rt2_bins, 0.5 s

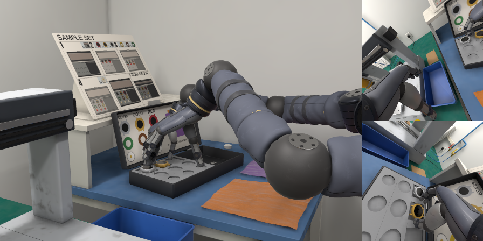R 611 -420 71, 6 -11 -99, 87 49 0, 48, tips 15 15 124, 24 78 126, 7 78 125, -10 41 66, -21 39 59. L 572 -88 165, 0 0 -100, -97 26 0, 96, tips 15 12 123, 21 -106 124, 4 -106 125, -13 -107 122, -28 -104 102. Base. Camera 584 754 432, -3 -98 -20, -100 3 0

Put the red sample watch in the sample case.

0 87 111 151 129 130 82 104 128 124 128 128 132 128 128 132 128 128 128 128 128 128 128 128 128 128 128 128 128 0 128 128 128 128 128 128 128 128 128 128 128 128 128 128 128 128 128 128
